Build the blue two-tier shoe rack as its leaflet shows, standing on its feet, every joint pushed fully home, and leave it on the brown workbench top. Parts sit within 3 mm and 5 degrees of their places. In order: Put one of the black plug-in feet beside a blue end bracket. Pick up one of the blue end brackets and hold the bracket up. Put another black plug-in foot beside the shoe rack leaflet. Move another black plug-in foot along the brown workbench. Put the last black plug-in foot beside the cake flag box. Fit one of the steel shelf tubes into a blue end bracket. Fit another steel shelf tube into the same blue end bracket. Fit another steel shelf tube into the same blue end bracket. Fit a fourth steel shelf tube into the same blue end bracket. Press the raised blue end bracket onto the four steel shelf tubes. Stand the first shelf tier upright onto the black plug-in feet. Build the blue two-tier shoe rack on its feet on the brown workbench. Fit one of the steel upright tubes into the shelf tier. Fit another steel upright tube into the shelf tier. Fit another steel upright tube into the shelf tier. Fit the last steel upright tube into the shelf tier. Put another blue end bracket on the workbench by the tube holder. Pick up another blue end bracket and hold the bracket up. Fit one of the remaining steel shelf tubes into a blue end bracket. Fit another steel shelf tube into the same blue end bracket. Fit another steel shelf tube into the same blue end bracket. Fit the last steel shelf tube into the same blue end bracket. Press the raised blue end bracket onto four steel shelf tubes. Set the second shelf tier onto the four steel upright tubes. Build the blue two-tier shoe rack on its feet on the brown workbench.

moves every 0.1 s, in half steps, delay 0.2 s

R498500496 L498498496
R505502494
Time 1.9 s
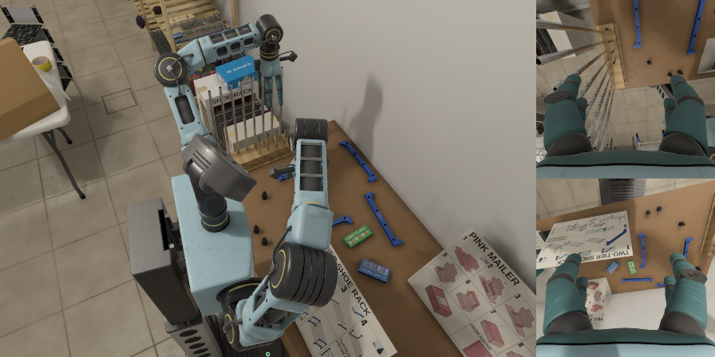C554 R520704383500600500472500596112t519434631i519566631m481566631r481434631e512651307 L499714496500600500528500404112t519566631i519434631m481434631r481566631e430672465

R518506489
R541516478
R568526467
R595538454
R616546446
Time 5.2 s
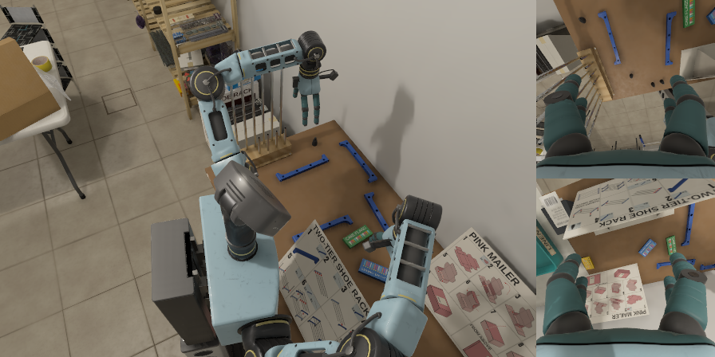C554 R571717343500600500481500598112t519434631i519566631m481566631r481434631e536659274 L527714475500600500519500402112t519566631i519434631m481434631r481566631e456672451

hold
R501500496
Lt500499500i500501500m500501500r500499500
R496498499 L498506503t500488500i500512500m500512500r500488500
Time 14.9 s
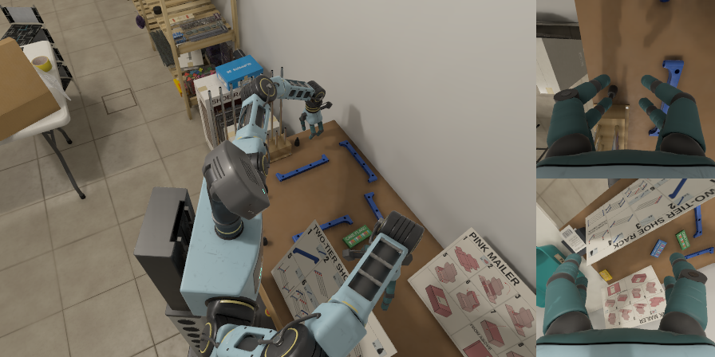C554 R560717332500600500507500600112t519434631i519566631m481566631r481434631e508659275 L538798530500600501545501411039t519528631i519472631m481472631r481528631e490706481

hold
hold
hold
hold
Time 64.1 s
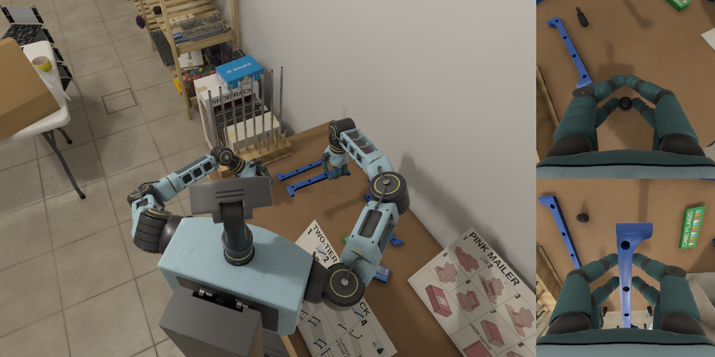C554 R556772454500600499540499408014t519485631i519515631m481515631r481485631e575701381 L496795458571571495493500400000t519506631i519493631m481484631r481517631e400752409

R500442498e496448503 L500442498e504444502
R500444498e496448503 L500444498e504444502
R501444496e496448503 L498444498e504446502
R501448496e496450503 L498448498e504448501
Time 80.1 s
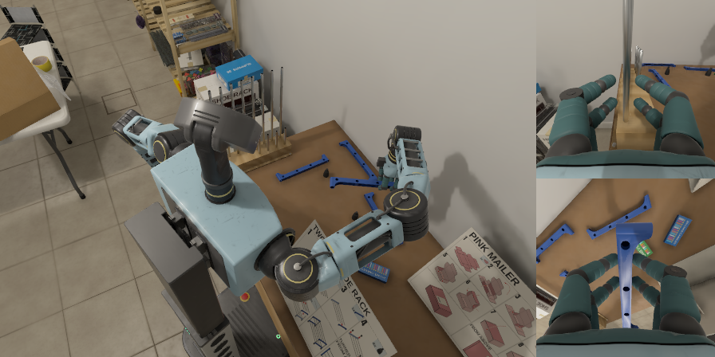C554 R595755427499600500487499401014t519485631i519515631m481515631r481485631e574684355 L446793497590500544544500410024t519520631i519480631m481480631r481520631e390718456

hold
Lt500496500i500505500m500506499r500496500
L501498497
Lt500496500i500505500m500506500
Lt500496500i500505500m500505500r500496500
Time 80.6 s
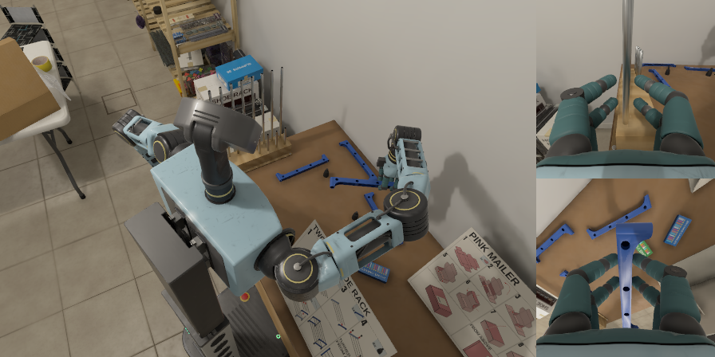C554 R595755427499600500487500401014t519485631i519515631m481515631r481485631e574684355 L446793497590500544544500410018t519517631i519483631m481484631r481518631e390718456

Lt500496500i500505500m500504500r500496500
Lt500496500i500505500m500505500
Lt500496500i500505500m500505500r500496500
Lt500501500i500505500m500499500r500496500
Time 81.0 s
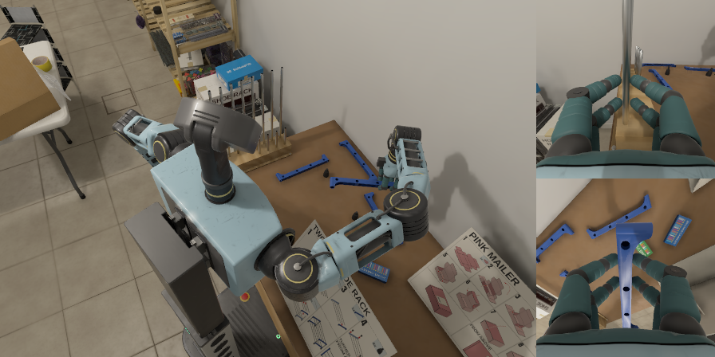C554 R595755427499600500487499401014t519485631i519515631m481515631r481485631e574684355 L446793497590500544544500410008t519513631i519488631m481488631r481514631e390718456

Lt500501500i500500499m500499500r500499501
Lt500494498i500507497m500509497r500494498
Lt500489496i500514493m500516493r500487494
Lt500486494i500520490m500521490r500481490
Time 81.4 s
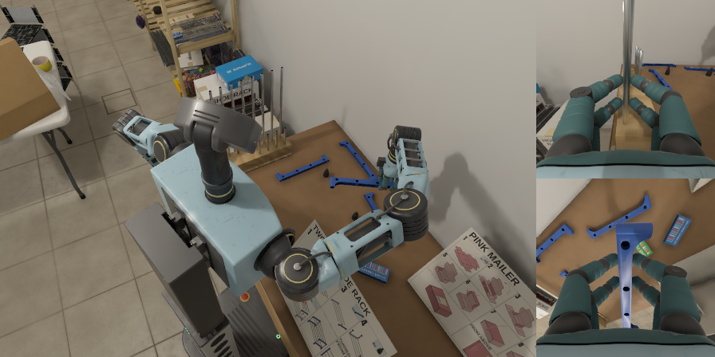C554 R595755427499600500487500401014t519485631i519515631m481515631r481485631e574684355 L446793497590500544544500410007t519513631i519489631m481489631r481512631e390718456

L501492497r500482491
L500482496
L500464496
L498444496
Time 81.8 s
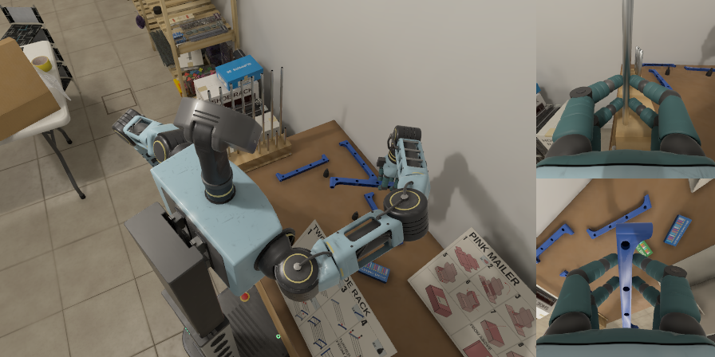C554 R594755427499600500487499401014t519485631i519515631m481515631r481485631e574684355 L446791497590501544544500410004t519511631i519491630m481491631r481511630e390717457

L501426491
L503414481501498497500
L514416466502496495500
L531428452501494493500
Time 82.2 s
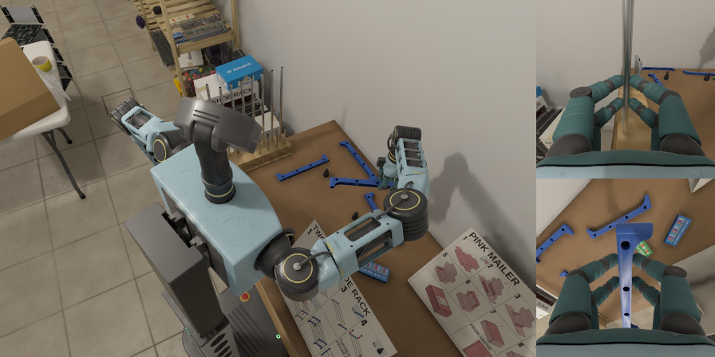C554 R595755427499600500487499401014t519485631i519515631m481515631r481485631e574684355 L446780496589500545545500411004t519511631i519491630m481490631r481510630e390706462

L558448442502492490500
L588470441502488490500
L613486449503486492500
L630496464502486495500
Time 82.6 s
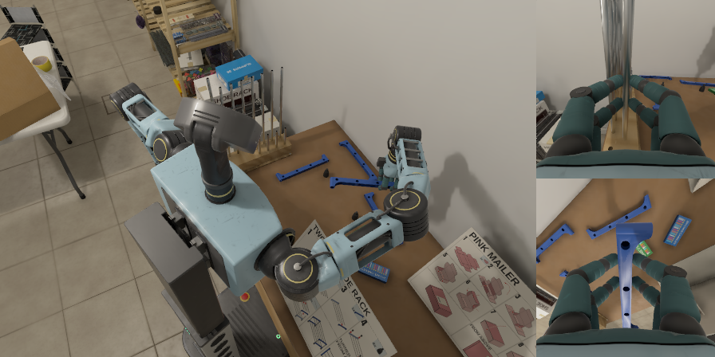C554 R595755427499600500487499401014t519485631i519515631m481515631r481485631e574684355 L454772488587497549549499413004t519511631i519491630m481491631r481511630e392699464

L641502478501488497500
L648504491499488498500
L650506501497490499500
L651506507498490501500
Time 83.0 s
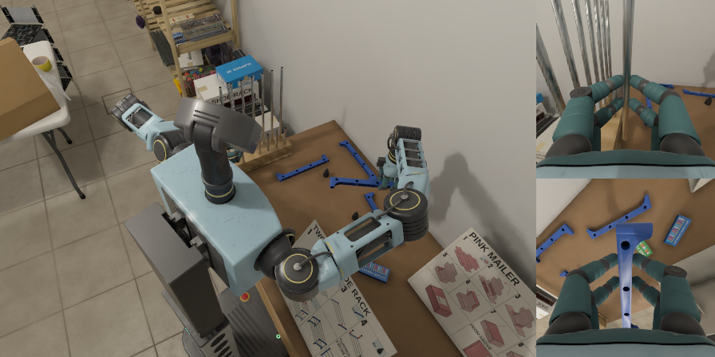C554 R595755427499600500487499401014t519485631i519515631m481515631r481485631e574684355 L476773484582494556556498417004t519511631i519491630m481491631r481511630e390711460

L652508513498492501500
L649508518499492503500
L649508523499494503500
L648510525497494503500
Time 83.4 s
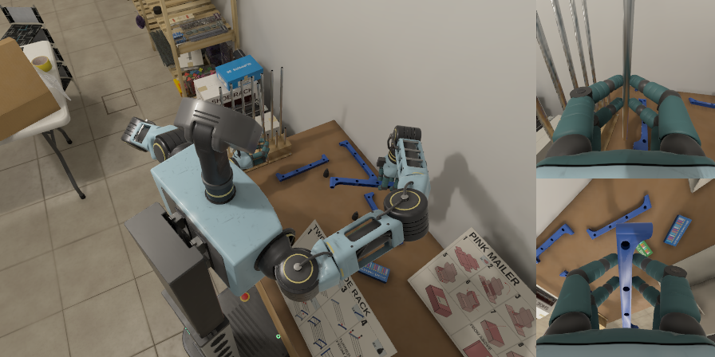C554 R595755427499600500487500401014t519485631i519515631m481515631r481485631e574684355 L500774487579494561561498421004t519511631i519491630m481491631r481511630e396730454

L648510530497494503500
L647512533497494503500
L647512537498496505500i500518491r500484492
L646514540498498505500
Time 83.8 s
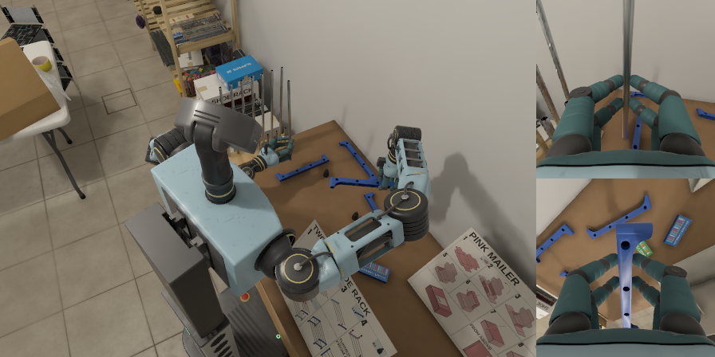C554 R595755427499600500487500401014t519485631i519515631m481515631r481485631e574684355 L523776492576495565565498424004t519511631i519491630m481491631r481511630e413745450

L637514541498498505500
L624514540498500505500
L601512533496500506500
L576510524498500505500
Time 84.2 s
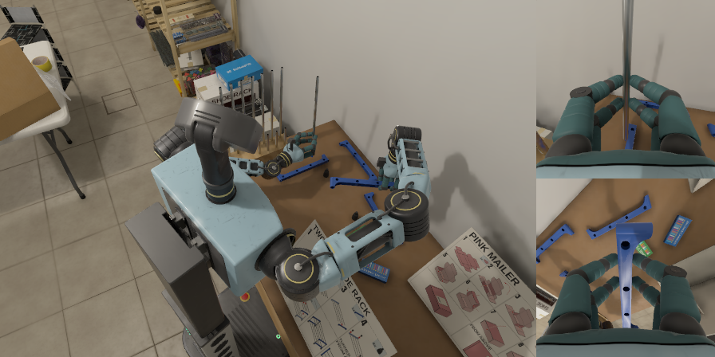C554 R595755427499600500487500401014t519485631i519515631m481515631r481485631e574684354 L546779499575497566566499425004t519511631i519491630m481491631r481511630e435751449

L548506516
L525502509499500503500
hold
hold
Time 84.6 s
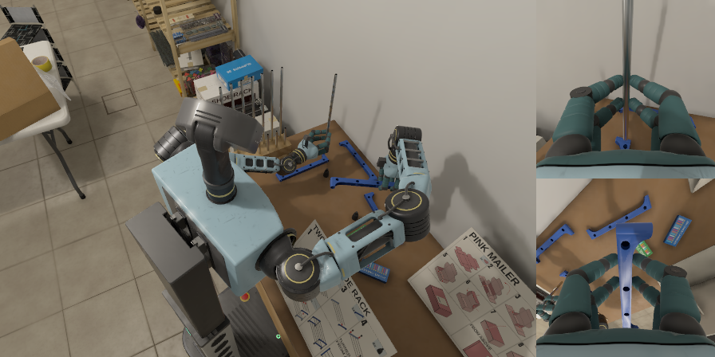C554 R595755427499600500487500401014t519485631i519515631m481515631r481485631e574684354 L556780503575499566566500425004t519511631i519491630m481491631r481511630e446750449

hold
hold
L499506498
L499514498
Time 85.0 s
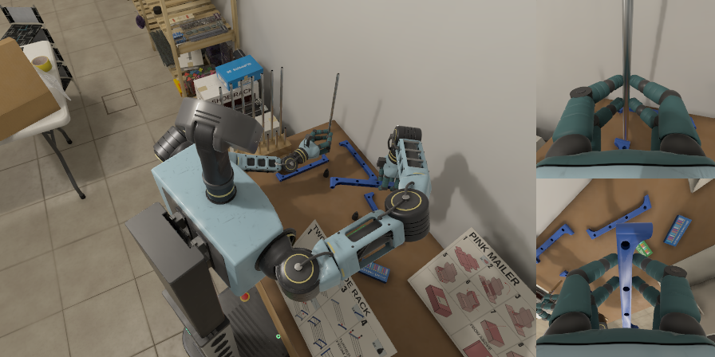C554 R595755427499600500487500401014t519485631i519515631m481515631r481485631e574684354 L556781503575500566566500425004t519511631i519491630m481491631r481511630e447750449

L500526500499500503500
L500536500
L498542501
L498542501
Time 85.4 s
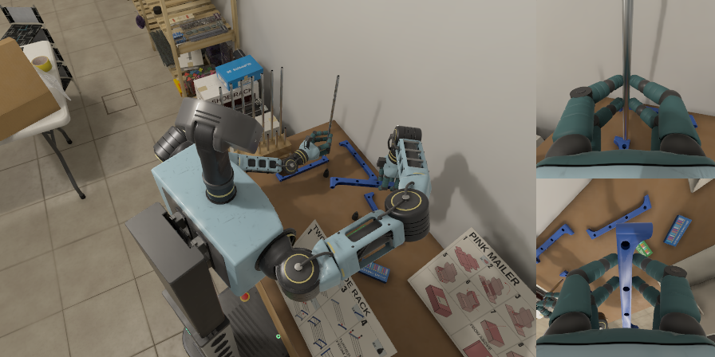C554 R595755427499600500487500401014t519485631i519515631m481515631r481485631e574684354 L556784503575501566566500425004t519511631i519491630m481491631r481511630e449750448

L499534498
L499526498
L499516498
L497510499
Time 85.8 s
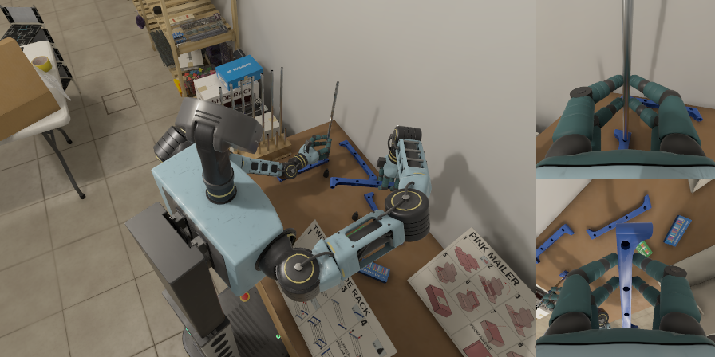C554 R595755427499600500487500401014t519485631i519515631m481515631r481485631e574684354 L556791503575501566566500425004t519511631i519491630m481491631r481511630e453749447

L497506499
hold
hold
hold
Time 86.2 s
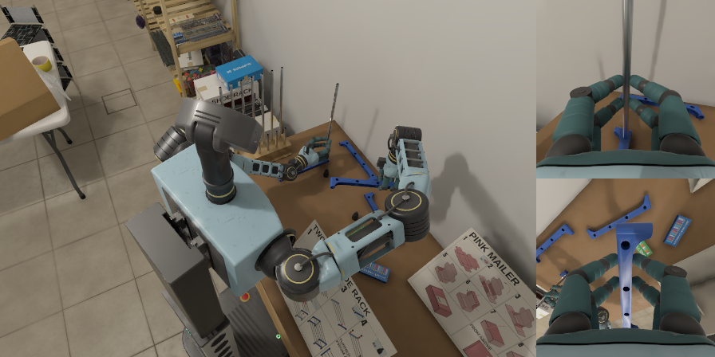C554 R595755427499600500487500401014t519485631i519515631m481515631r481485631e574684354 L556792504575501566566500425004t519511631i519491630m481491631r481511630e454749447

Lt500491496i500513494m500515493r500488495
Lt500497499i500505498m500505498r500496498
Lt500501500i500499500m500499500r500501500
Lt500503500i500497500m500497500r500503500
Lt500505500i500495500m500495500r500505500
Lt500508500i500490500m500489500r500508500
Lt500506500i500492500m500492500r500506500
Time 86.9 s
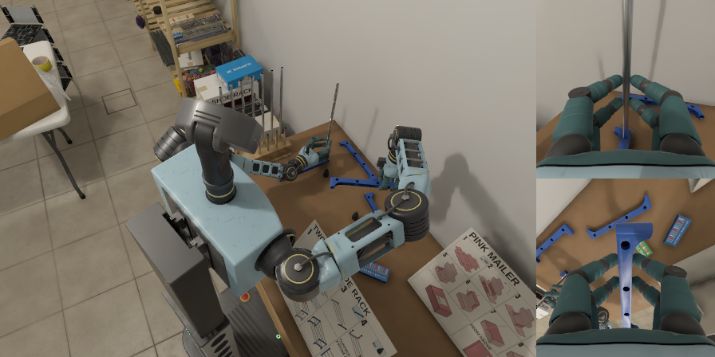C554 R595755427499600500487500401014t519485631i519515631m481515631r481485631e574684354 L556792504575501566566500425013t519516631i519487631m481487631r481515631e455749447

Lt500503500i500495500r500503500
L497498497
L491498493
Rt500505498i500493498 L483498486
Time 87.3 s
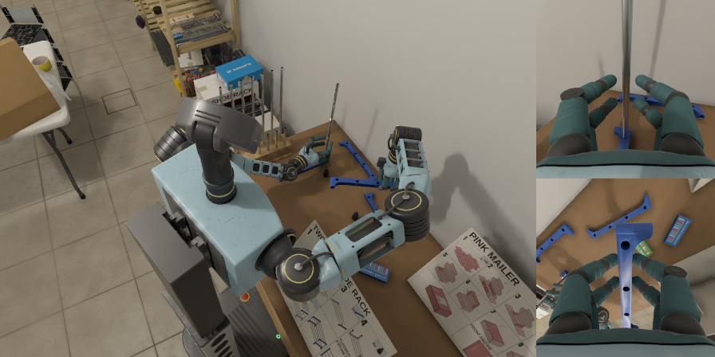C554 R595755427499600500487500401014t519485631i519515631m481515631r481485631e574684354 L556792504575501566566500425024t519520631i519480631m481480631r481520631e454749447

L467496473500502500500
L448496461500504500500
L424498450498506501500
L403500446498508501500
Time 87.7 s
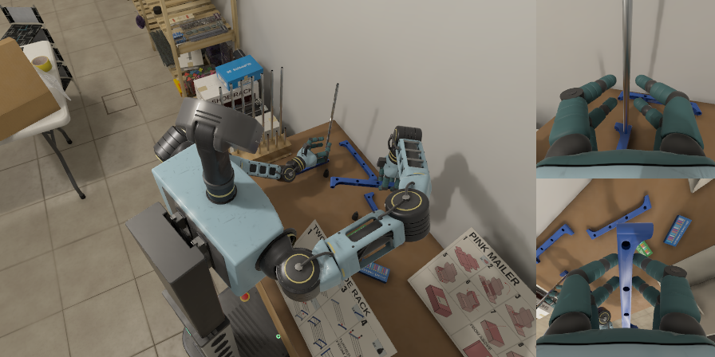C554 R595755427499600500487500401014t519485630i519515631m481515631r481485631e574684354 L552792500576501565565501424024t519520631i519480631m481480631r481520631e448751447

L380500445501510502500
L362502448501510502500
L348500455
L342500461500502500500
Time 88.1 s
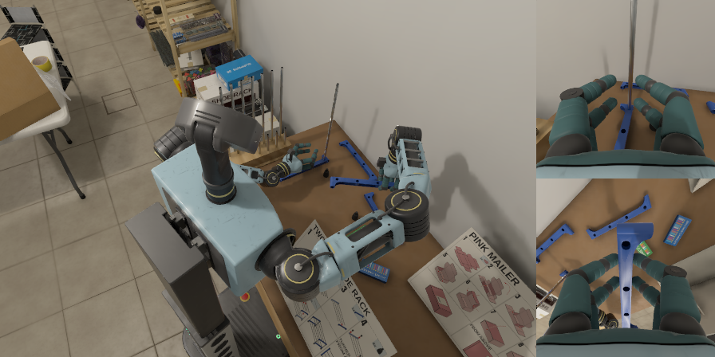C554 R595755427499600500487500401014t519485630i519515631m481515631r481485631e574684354 L532793491579503561561501421024t519520631i519480631m481480631r481520631e427751448

L337498466502496499500e386444512
L337496470501492497500
L335494475501490497500
L335494480501486497500
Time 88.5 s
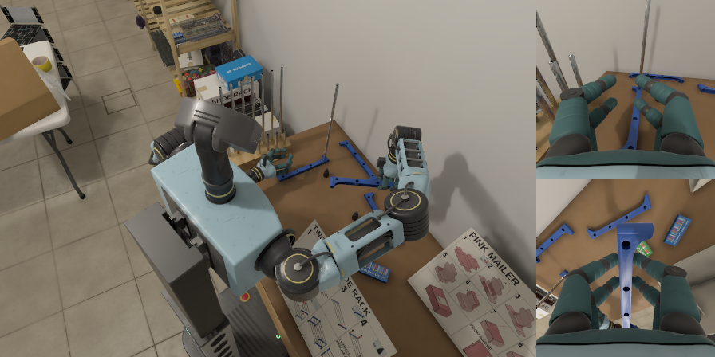C554 R595755427499600500487500401014t519485630i519515631m481515631r481485631e574684355 L509793486578504562562501422024t519520631i519480631m481480631r481520631e407742450

L334492484501484497500
L335492491503480497500
L335492501503476497500
L340496512505472496500
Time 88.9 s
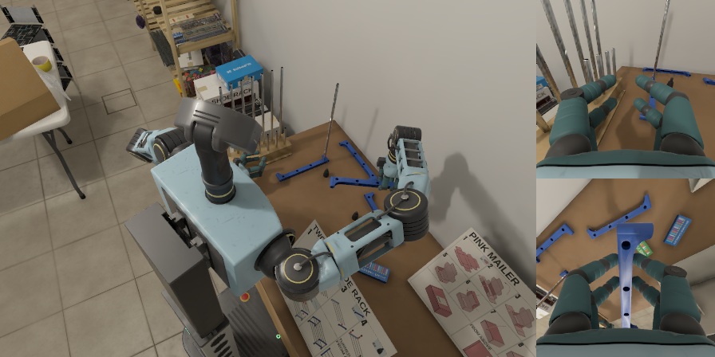C554 R595755427499600500487500401014t519485630i519515631m481515631r481485631e574684355 L482792483573504568568500427024t519520631i519480631m481480631r481520631e394731451

L353498522505472496500
L372502527505472496500
L403504527503476497500
L431506523504480498500
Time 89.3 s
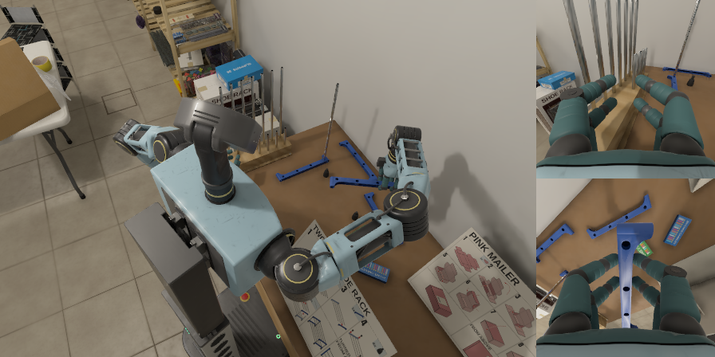C554 R594755427499600500487500401014t519485630i519515631m481515631r481485631e574684355 L458792487563501578578500437024t519520631i519480631m481480631r481520631e388723451

L461504515
hold
L492500501
hold
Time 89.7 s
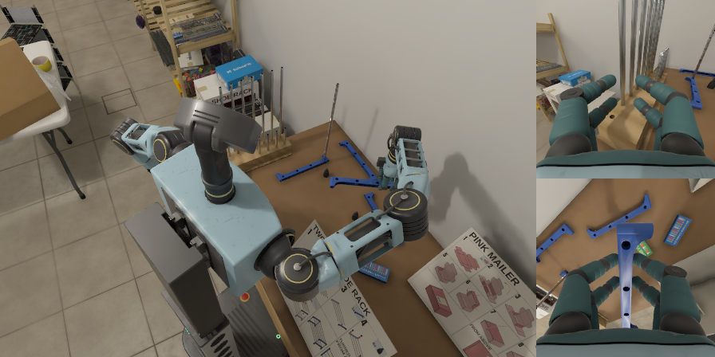C554 R595755427499600500487499401014t519485630i519515631m481515631r481485631e574684355 L449792490556500583583501444024t519520631i519480631m481480631r481520631e388723451

hold
Rt500504499i500491497
L503498501
L507498510
L513498520
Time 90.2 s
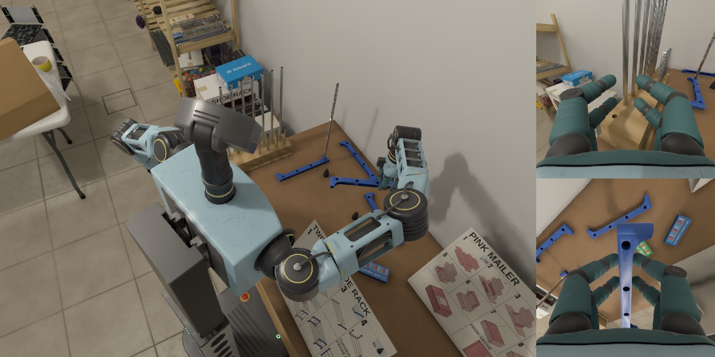C554 R595755427499600500487499401014t519485630i519515631m481515631r481485631e574684355 L448793490556500583583501444024t519520631i519480631m481480631r481520631e388723451

L522500532
L527500538
L528498540
L524498535
